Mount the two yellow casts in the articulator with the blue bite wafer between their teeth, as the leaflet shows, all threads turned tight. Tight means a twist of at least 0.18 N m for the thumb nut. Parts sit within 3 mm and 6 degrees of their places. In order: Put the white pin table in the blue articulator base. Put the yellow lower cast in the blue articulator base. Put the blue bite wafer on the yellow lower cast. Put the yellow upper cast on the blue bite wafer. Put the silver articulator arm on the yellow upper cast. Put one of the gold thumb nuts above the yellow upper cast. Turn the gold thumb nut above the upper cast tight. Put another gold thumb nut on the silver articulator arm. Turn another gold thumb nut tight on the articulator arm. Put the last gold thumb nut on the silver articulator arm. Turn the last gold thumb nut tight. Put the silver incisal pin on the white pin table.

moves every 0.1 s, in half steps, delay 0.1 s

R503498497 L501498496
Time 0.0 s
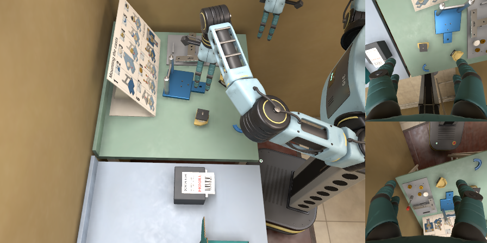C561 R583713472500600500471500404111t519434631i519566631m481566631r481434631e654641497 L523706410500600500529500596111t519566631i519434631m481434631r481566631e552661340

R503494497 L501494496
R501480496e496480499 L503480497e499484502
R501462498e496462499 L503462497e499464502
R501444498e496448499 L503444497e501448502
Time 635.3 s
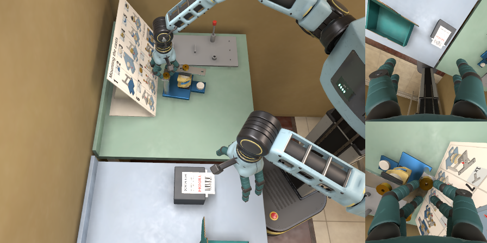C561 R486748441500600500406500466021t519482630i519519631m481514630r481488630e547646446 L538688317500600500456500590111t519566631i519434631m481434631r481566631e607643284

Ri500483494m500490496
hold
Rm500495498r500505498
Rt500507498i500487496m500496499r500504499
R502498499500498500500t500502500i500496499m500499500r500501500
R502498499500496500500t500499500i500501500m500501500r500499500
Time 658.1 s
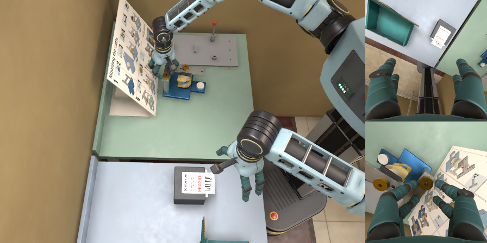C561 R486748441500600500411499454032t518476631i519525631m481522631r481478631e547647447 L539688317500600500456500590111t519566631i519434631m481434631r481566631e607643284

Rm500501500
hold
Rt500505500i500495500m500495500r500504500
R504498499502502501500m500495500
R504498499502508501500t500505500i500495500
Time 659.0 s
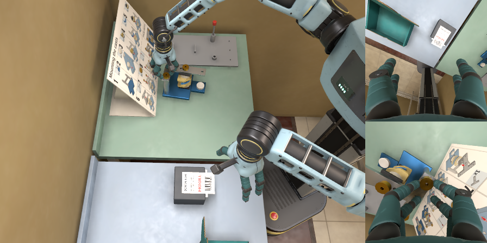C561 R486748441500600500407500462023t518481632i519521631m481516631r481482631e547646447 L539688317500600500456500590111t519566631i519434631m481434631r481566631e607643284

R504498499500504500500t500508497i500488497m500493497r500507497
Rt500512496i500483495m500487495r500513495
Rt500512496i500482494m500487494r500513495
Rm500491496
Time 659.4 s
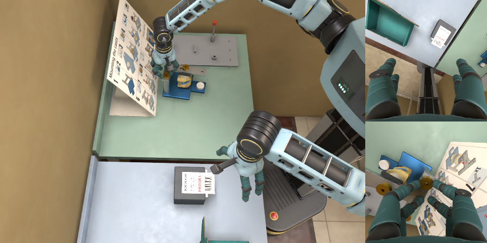C561 R486749442500600500406500465020t518483631i519519631m481506627r481492627e547646446 L538688317500600500456500590111t519566631i519434631m481434631r481566631e607643284

Rr500505498
Rr500504498
hold
Rt500508498i500487496m500497499r500503499
Rt500503499i500496499m500499500r500501500
R502498499500496500500t500499500i500501500m500501500r500499500
R501498498500488500500t500497500i500503500m500503500r500497500
R501498498500482500500t500495500i500505500m500505500r500495500
R501498498500480500500t500494500i500506500m500512502r500489502
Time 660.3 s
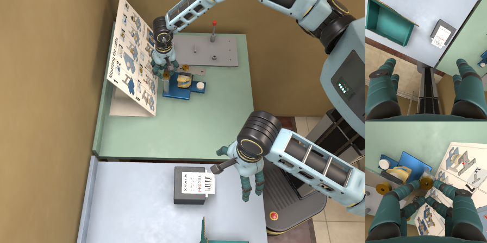C561 R486748442500600500407500463023t518481631i519521631m481507627r481492628e547646446 L539688317500600500456500590111t519566631i519434631m481434631r481566631e607643284

R501498498500482500500i500503500m500513503r500488503
R502498499499488502500t500498500i500501500m500512503r500490503
Ri500499500r500493502
Rt500501500m500505501
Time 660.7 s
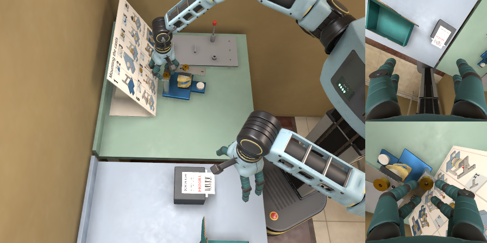C561 R485749441500600500412500453033t518475631i519525631m481519630r481481630e547647447 L538688317500600500456500590111t519566631i519434631m481434631r481566631e607643284

hold
Rr500498500
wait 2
R502496499502502501500t500505500i500495500m500496500r500504500
R505496497502506501500
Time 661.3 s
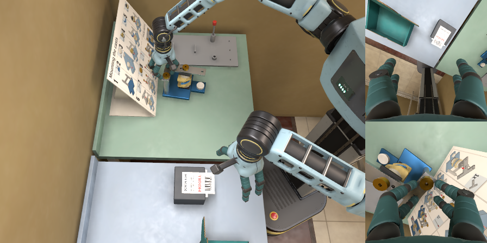C561 R486749441500600500412500453030t518477631i519524631m481523631r481477631e547647447 L538688317500600500456500590111t519566631i519434631m481434631r481566631e607643284

R507496498500516500500t500505500i500495500
R508498500500524500500t500505500i500495500m500496500r500504500
R506498502500522500500t501500500i500500499m500496500r500504500
R506498502500514500500t500499500i500501500r500504501
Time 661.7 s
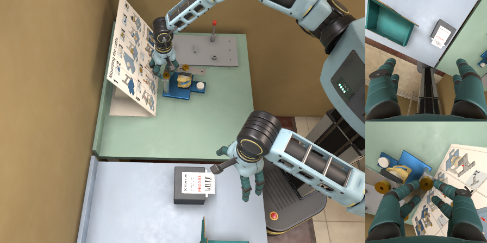C561 R486748441500600500408500461022t518481631i519520631m481519631r481481631e547646447 L539688317500600500456500590111t519566631i519434631m481434631r481566631e607643284

R504498499t500502499i500498499m500501500r500500501
Rt500507498i500491498m500495498r500505498
Rt500511496i500485495m500489496r500511495
Rt500512496i500482494m500485495r500515494
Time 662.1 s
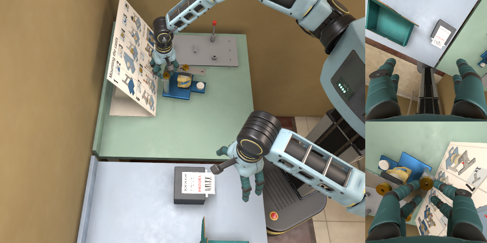C561 R486749442500600500406500465020t519482631i519519631m481514629r481486630e547646446 L538688317500600500456500590111t519566631i519434631m481434631r481566631e607643284

Rr500511495
hold
Ri500483494m500496498
Rt500508498i500487496m500497499r500503499
Rt500503499i500496499m500499500r500501500
R502496499500496500500t500499500i500501500m500501500r500499500
R501496498500490500500t500497500i500503500m500503500r500497500
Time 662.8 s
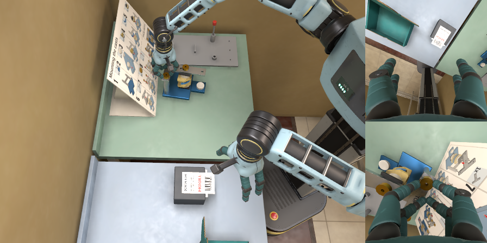C561 R486749441500600500406500465020t519482631i519519631m481507627r481493627e547646446 L539688317500600500456500590111t519566631i519434631m481434631r481566631e607643284

R501498498500482500500t500495500i500505500m500505500r500495500
R501498498500480500500t500494500i500506500m500512502r500489502
R501498498500480500500i500502500m500513503r500488503
Rt500499500m500511503r500489503
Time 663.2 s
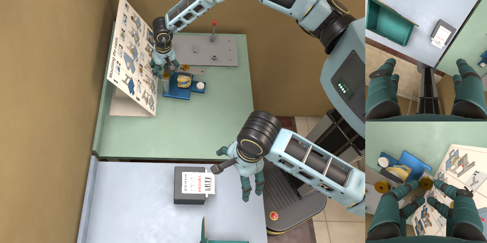C561 R486748441500600500410500456031t519476631i519525631m481514628r481486628e547647447 L539688317500600500456500590111t519566631i519434631m481434631r481566631e607643284

Rm500507502
Rt500501500m500504501r500495501
Rr500497501
hold
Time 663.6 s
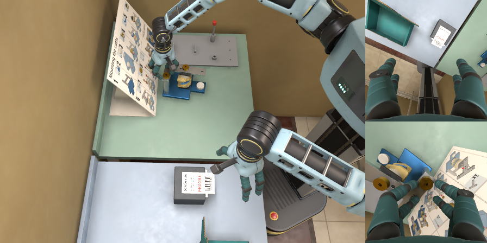C561 R485748441500600500412500453031t519476631i519524631m481523631r481477631e547647447 L539688317500600500456500590111t519566631i519434631m481434631r481566631e607643284

hold
R504498499500502500500t500505500i500495500m500496500r500505500
R506498500500506500500r500505500
R506498500502516501500t500505500i500495500m500496500r500505500
R508498500502524501500t500505500i500495500m500496500r500505500
R508498500500522500500t500501500i500500499m500496500r500505500
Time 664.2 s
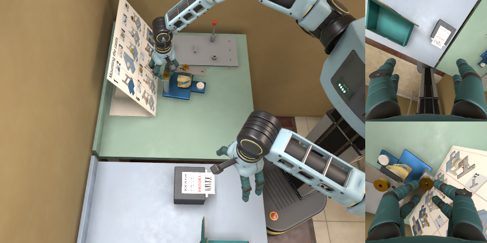C561 R486749441500600500410500456024t519480631i519521631m481520631r481481631e547646447 L538688317500600500456500590111t519566631i519434631m481434631r481566631e607643284

R506498500500516500500m500496500
Rt500504498i500492497m500496498r500505498
Rt500508497i500485496m500491496r500510496
Rt500512496i500481494m500487494r500513494
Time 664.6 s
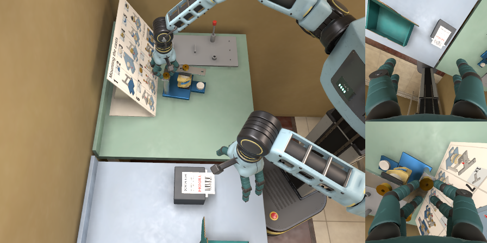C561 R486749441500600500406500466021t518482631i519520631m481515630r481486630e547646446 L539688317500600500456500590111t519566631i519434631m481434631r481566631e607643284

Ri500483494
Rm500493497
Rm500496499
Ri500483494
Rt500508497i500487496m500497499r500503499
R504496499500498500500t500503499i500496499m500499499r500501500
R502496499500494500500t500499500i500501500m500501500r500499500
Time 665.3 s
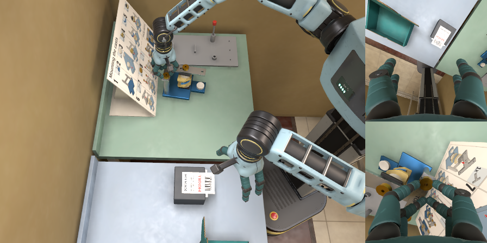C561 R486749441500600500406500466020t519482631i519519631m481507627r481494627e547646446 L539688317500600500456500590111t519566631i519434631m481434631r481566631e607643284

R502498499500488500500t500497500i500503500m500503500r500497500
R501498498500484500500t500495500i500505500m500505500r500495500
R501498498500482500500t500494500i500506500m500510502r500488502
R501498498499482502500t500497500i500504500m500512503r500487503
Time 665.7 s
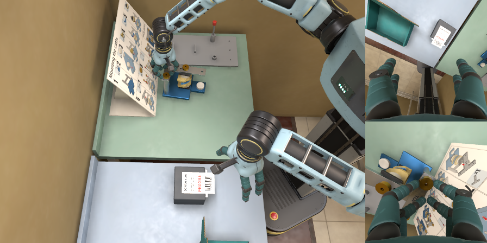C561 R486749441500600500408500460027t519478631i519522631m481510627r481491627e547646446 L539688317500600500456500590111t519566631i519434631m481434631r481566631e607643284

Ri500501500m500511503r500489503
Ri500499500r500492502
R504496499500498500500m500504501
Rm500503501
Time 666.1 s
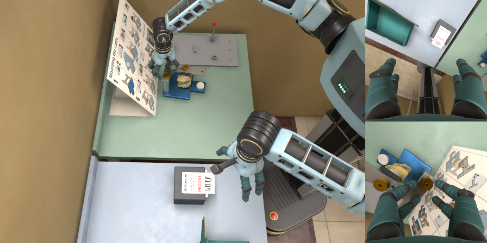C561 R485749441499600500411500454032t519476631i519525631m481522630r481478630e547646447 L539688317500600500456500590111t519566631i519434631m481434631r481566631e607643284

hold
hold
R504498499500502500500t500505500i500495500m500496500r500504500
R504498499500508500500
R506498500500516500500i500495500e498506501
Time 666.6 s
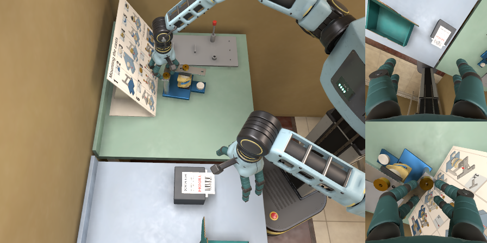C561 R486748441500600500411500454028t519478631i519522631m481522631r481478631e547646447 L539688317500600500456500590111t519566631i519434631m481434631r481566631e607643284

R506498500500524500500t500504500i500495500m500496500r500504500
R506498500500522500500t500499500i500500499m500496500r500504500
R506498500t500499500m500496500
R504498499500506500500t500501500i500497499m500499500r500500501
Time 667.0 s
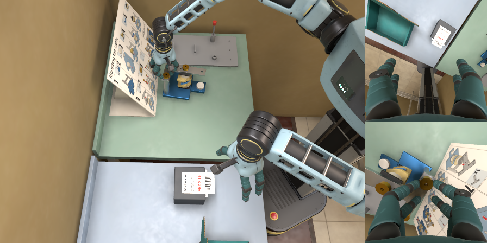C561 R486749441500600500406500465024t519480631i519520631m481517631r481483631e547646447 L539688317500600500456500590111t519566631i519434631m481434631r481566631e607643284

Rt500506498i500490498m500495498r500505498
Rt500510497i500484496m500489496r500511496
Rt500512496i500482494m500486494r500514494
hold
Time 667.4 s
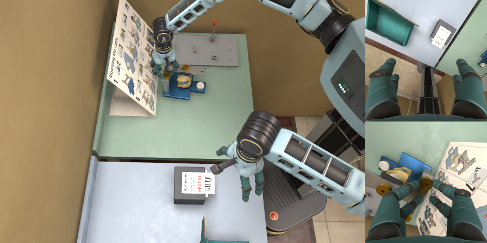C561 R486749441500600500406500466020t519482631i519518631m481511629r481489629e547646447 L538688317500600500456500590111t519566631i519434631m481434631r481566631e607643284

Rm500494497
Ri500483493
Rt500508497i500487495m500497499r500503499
R504498499502498501500t500503499i500495499m500499500r500501500
R504498499502496501500t500499500i500501500m500501500r500499500
R502498499500488500500t500497500i500503500m500503500r500497500
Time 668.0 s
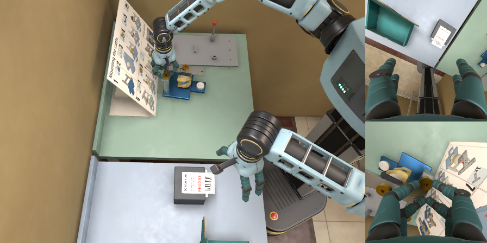C561 R486749441500600500406500466021t519482631i519519631m481507627r481493627e547646446 L539688317500600500456500590111t519566631i519434631m481434631r481566631e607643284

R501498498500482500500t500495500i500505500m500505500r500495500
R501498498500480500500t500494500i500505499m500511502r500489502
R501498498500482500500t500497500i500503500m500512503r500488503
R502496499500488500500i500501500m500511503r500489503
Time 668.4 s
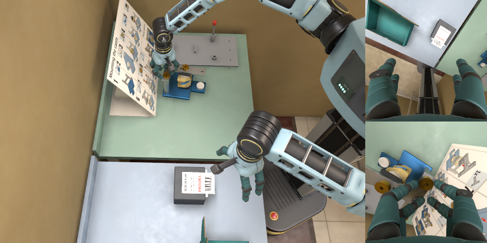C561 R486749441500600500410500457031t519476631i519524631m481513628r481486628e547647447 L538688317500600500456500590111t519566631i519434631m481434631r481566631e607643284

R502496499m500508502
Rr500496501
Rm500503501r500497501
hold
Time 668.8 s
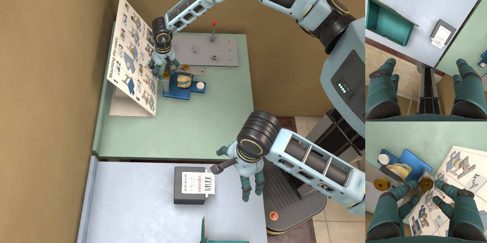C561 R486749441500600500411500454032t519476631i519524631m481523631r481477631e547647447 L539688317500600500456500590111t519566631i519434631m481434631r481566631e607643284

hold
R504498499499502502500t500509500i500495500m500496500r500504500
R504498499499508502500
R506498500500516500500t500504500i500495500r500505500
R506496500500524500500t500498500i500495500m500496500r500504500
R506498500500520500500i500500499m500496501r500504501
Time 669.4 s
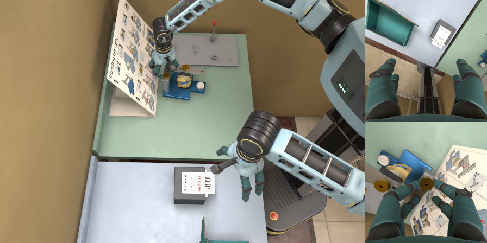C561 R486749441500600500410500457023t519482631i519521631m481520631r481480631e547647447 L539688317500600500456500590111t519566631i519434631m481434631r481566631e607643284

Rr500504500
Rt500502500i500496499m500499500r500502500
Rt500507498i500489497m500493497r500507497
Rt500511496i500483495m500488494r500512494
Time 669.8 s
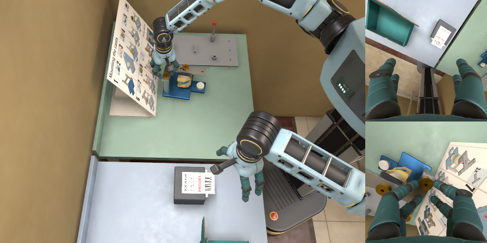C561 R486749441500600500406500465023t519480631i519520631m481516631r481484631e547646447 L538688317500600500456500590111t519566631i519434631m481434631r481566631e607643284

Rt500511496i500482494m500486494r500514494
Ri500482494
Rt500508498i500486496m500496499r500504499
R504496499500498500500t500502499i500495498m500501500r500499500
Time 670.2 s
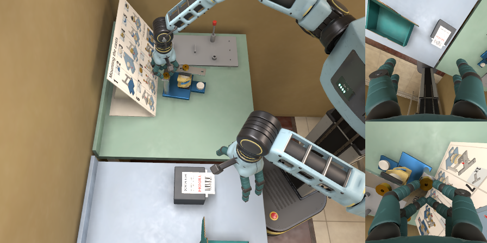C561 R486749441500600500406500465020t519482630i519518631m481507627r481494627e547646447 L538688317500600500456500590111t519566631i519434631m481434631r481566631e608643284

R502496499500494500500t500499500i500501500m500504501r500496501
R502496499500488500500t500497500i500503500m500506501r500494501
R501498498500484500500t500495500i500505500m500506501r500493501
R501498498500482500500
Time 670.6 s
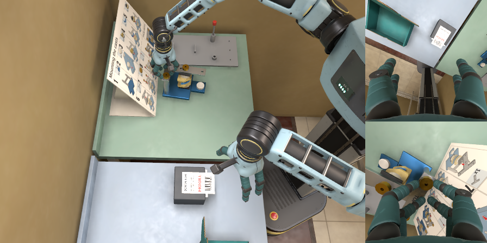C561 R486748441500600500408500460026t519479631i519522631m481512628r481489628e547646447 L539688317500600500456500590111t519566631i519434631m481434631r481566631e608643284

R501498498500482500500t500499500i500502500m500506501r500494501
Rt500499500m500507502r500493502
Rm500508502r500492502
Rm500507502r500493502
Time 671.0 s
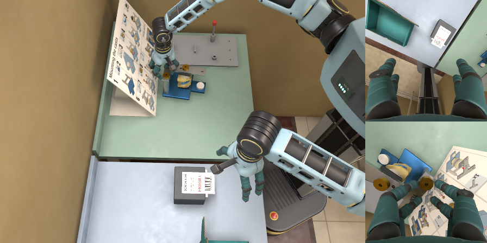C561 R485749441500600500412500453030t519477631i519524631m481517629r481483629e547647447 L538688317500600500456500590111t519566631i519434631m481434631r481566631e607643284

Rr500495501
Rm500503501
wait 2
Rt500509501i500495500m500495500r500504501
R504496499500506500500
